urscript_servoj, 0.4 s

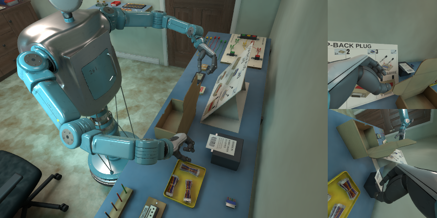R joints 58 23 -20 56 76 -70 -97, 671 -225 139, 54 12 -83, 3 99 16, 13, tips 14 27 125, 15 67 125, 6 43 74. L joints 71 55 -66 86 102 -37 33, 603 207 217, -1 -77 -64, -100 0 0, 26, tips 15 -26 125, 21 -67 125, 4 -67 125. Torso joints 326. Base. Camera 776 -613 783, -32 63 -71, 92 39 -6
servoj([1.0185, 0.4042, -0.3494, 0.9831, 1.3222, -1.2276, -1.6946]) # right
rq_move(220) # right
set_thumb([0.014, 0.027, 0.125]) # right
set_index([0.015, 0.067, 0.125]) # right
set_middle([0.006, 0.043, 0.074]) # right
servoj([1.2409, 0.9606, -1.1585, 1.5048, 1.7734, -0.6389, 0.5691]) # left
rq_move(186) # left
set_thumb([0.015, -0.026, 0.125]) # left
set_index([0.021, -0.067, 0.125]) # left
set_middle([0.004, -0.067, 0.125]) # left
set_torso([0.326])
set_base([0.000, 0.000, 0.0000])

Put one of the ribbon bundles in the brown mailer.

servoj([1.0104, 0.4132, -0.3070, 1.0797, 1.2880, -1.2678, -1.6361]) # right
rq_move(219) # right
set_thumb([0.015, 0.027, 0.125]) # right
set_index([0.015, 0.067, 0.126]) # right
servoj([1.1240, 0.9463, -0.9243, 1.5668, 1.6354, -0.7482, 0.6427]) # left
rq_move(187) # left
set_index([0.021, -0.067, 0.126]) # left
set_torso([0.296])
set_base([0.000, 0.000, 0.0001])
